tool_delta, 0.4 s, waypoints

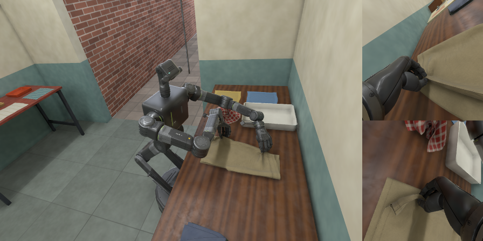R 169 952 1074, -7 93 -36, 63 32 71, 4, tips 16 39 123, 20 59 125, 4 58 125, -12 59 121, -28 59 109. L 393 946 905, 3 95 -32, -5 32 95, 3, tips 16 -40 123, 20 -58 125, 4 -58 125, -12 -57 122, -28 -59 109. Base. Camera 986, -8 58 81, 99 13 0

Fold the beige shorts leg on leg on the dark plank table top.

R499505496500500500521t499488501i501507500m500507501r500508500l500509500 L500506498500500500519t499511501i501493500m500492501r500492500l500491500 B500499500
